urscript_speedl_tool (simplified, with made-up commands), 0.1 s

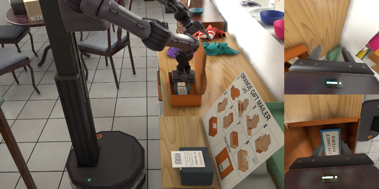R 179 774 1128, 0 100 0, -100 0 2, 54. L 327 615 1390, 60 68 -42, 74 -67 -1, 70. Base. Camera 1560, -2 57 82, 100 4 0

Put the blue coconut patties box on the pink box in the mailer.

right: speedl(in_tool([-0.005, -0.002, 0.009, 0.00, 0.00, 0.00]), a=5)
right: rq_move(97)
left: speedl(in_tool([0.000, 0.000, 0.000, 0.00, 0.00, 0.00]), a=5)
left: rq_move(93)
set_base([0.000, 0.000, 0.00])
